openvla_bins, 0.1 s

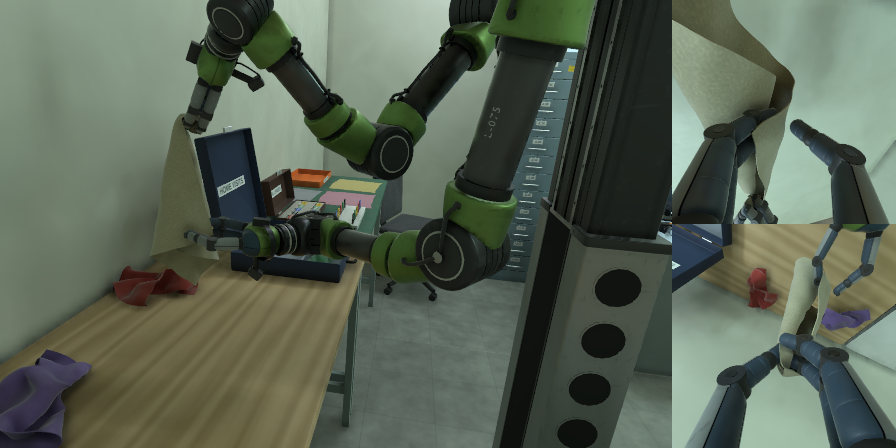R -255 -183 757, -47 75 46, 21 60 -77, 0, tips 0 -2 145, 12 4 147, -12 4 147. L -258 16 773, -99 -12 -9, 5 31 -95, 13, tips 0 15 146, 12 -14 147, -12 -14 146. Base. Camera 1356, 5 -95 -31

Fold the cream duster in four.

128 128 128 128 128 128 0 128 128 128 128 128 128 128 128 128 130 128 127 128 132 127 26 128 128 128 128 128 128 128 128 128 128 128 128
